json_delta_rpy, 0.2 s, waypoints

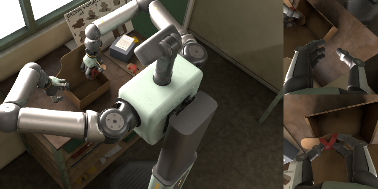R 533 -64 978, 8 -1 -100, 12 99 0, 15, tips 0 -25 144, 23 25 147, 0 7 147, -23 23 145. L 509 157 1014, -1 -43 -90, -57 75 -35, 30, tips 0 25 145, 23 -23 146, 0 -23 146, -23 -23 147. Base. Camera -338 644 2348, 35 -47 -81, -73 -68 8

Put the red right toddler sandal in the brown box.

{"right": {"position": {"x": 13.4, "y": 52.1, "z": -2.8}, "rotation": {"roll": -0.1, "pitch": -1.4, "yaw": 4.0}, "grip": 0.00, "thumb": {"thumb_x": 0.0, "thumb_y": 7.7, "thumb_z": -1.8}, "index": {"index_x": 0.0, "index_y": -8.0, "index_z": -3.0}, "middle": {"middle_x": 0.0, "middle_y": -5.0, "middle_z": -2.0}, "ring": {"ring_x": 0.0, "ring_y": -0.9, "ring_z": 0.6}}, "left": {"position": {"x": 0.0, "y": -0.5, "z": 0.2}, "grip": 0.23, "thumb": {"thumb_x": 0.0, "thumb_y": -0.1, "thumb_z": 0.1}, "index": {"index_x": 0.0, "index_y": -0.3, "index_z": 0.1}, "middle": {"middle_x": 0.0, "middle_y": 0.3, "middle_z": -0.2}, "ring": {"ring_x": 0.0, "ring_y": -0.5, "ring_z": -0.1}}, "base": {"forward": 0.3, "left": -0.2, "turn_left": 0.0}}
